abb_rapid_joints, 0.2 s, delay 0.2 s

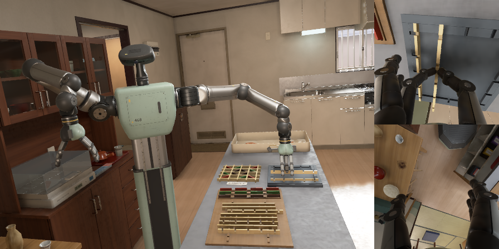R joints -23 134 30 120 -68 34 57, 445 -326 357, 0 0 -100, 0 100 0, 126, tips 0 -75 145, 23 74 147, 0 74 147, -23 74 147. L joints 96 105 -118 85 -62 5 42, 275 687 64, 11 -4 -99, -87 48 -12, 0, tips 0 10 144, 23 -78 145, 0 -7 146, -23 -79 145. Torso joints 829. Base. Camera 1659 -128 687, -96 20 -20, 23 97 -11
T_ROB_R: MoveAbsJ [-22.9,133.9,30.3,119.6,-67.6,33.8,57.0], vmax, fine, tool0;
T_ROB_R: g_MoveTo 126.1;
T_ROB_R: Set_thumb [0.0,-75.3,145.1];
T_ROB_R: Set_index [23.0,73.6,146.7];
T_ROB_R: Set_middle [0.0,73.6,146.7];
T_ROB_R: Set_ring [-23.0,73.6,146.7];
T_ROB_L: MoveAbsJ [95.8,105.1,-118.4,85.4,-62.0,4.7,41.8], vmax, fine, tool0;
T_ROB_L: g_MoveTo 0.0;
T_ROB_L: Set_thumb [0.0,10.1,143.9];
T_ROB_L: Set_index [23.0,-77.6,145.4];
T_ROB_L: Set_middle [0.0,-7.1,145.8];
T_ROB_L: Set_ring [-23.0,-78.8,144.8];
Set_torso [829.1];
Set_base [0.0,0.0,0.0];

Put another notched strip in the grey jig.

T_ROB_L: MoveAbsJ [95.8,105.0,-118.3,85.8,-62.0,4.5,42.3], vmax, fine, tool0;
T_ROB_L: Set_thumb [0.0,-8.2,134.2];
T_ROB_L: Set_index [23.0,-77.5,145.5];
T_ROB_L: Set_middle [0.0,21.0,128.4];
T_ROB_L: Set_ring [-23.0,-79.0,144.8];
